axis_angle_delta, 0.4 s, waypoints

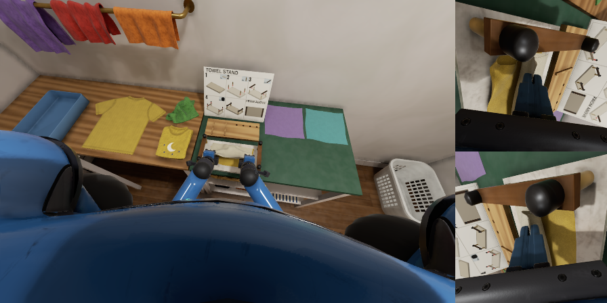R 428 -53 72, 69 0 -72, -72 1 -69, 2. L 428 137 72, 69 -1 -72, 72 -1 69, 2. Base. Head 8 64. Camera 91 9 824, 43 6 -90, 14 -99 0

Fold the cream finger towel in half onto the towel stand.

right position: -2.3 0.0 -1.9; rotation: -0.08 -1.00 0.00 4.9; gripper: 0.4
left position: -2.3 -0.1 -1.9; rotation: 0.01 -1.00 0.00 4.5; gripper: 0.3
base: 0.0 0.0 0.0
head: 0.2 -0.1
